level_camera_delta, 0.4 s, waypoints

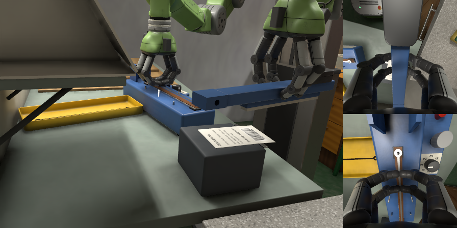R -28 220 818, 0 100 -1, 86 0 50, 0, tips 18 -7 130, 18 6 130, -18 7 130, -18 -7 130. L 203 132 518, 0 100 0, 52 0 -86, 29, tips 18 22 146, 18 -23 146, -18 -23 146, -18 22 146. Base. Camera 292, 2 35 94, 100 -5 0

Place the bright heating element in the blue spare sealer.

R500504500500500500501t500498500i500502500m500502500r500499500 L500499500500500500485t500467483i501546472m501546472r501454471 B500500500
